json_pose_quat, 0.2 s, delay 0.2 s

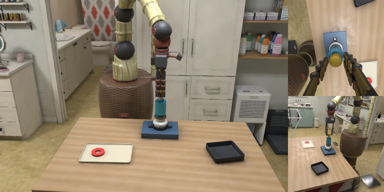R 505 215 1089, 0 0 -100, 99 -11 0, 45. Base. Camera 1662 164 1545, -92 -2 -39, -2 100 -1
{"arm": {"position": [0.505, 0.215, 1.089], "rotation": [0.000, -0.745, -0.668, 0.001], "gripper": 0.045}, "base": [0.000, 0.000, 0.000]}

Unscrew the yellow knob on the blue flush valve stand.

{"arm": {"rotation": [0.001, -0.781, -0.625, 0.003], "gripper": 0.024}}
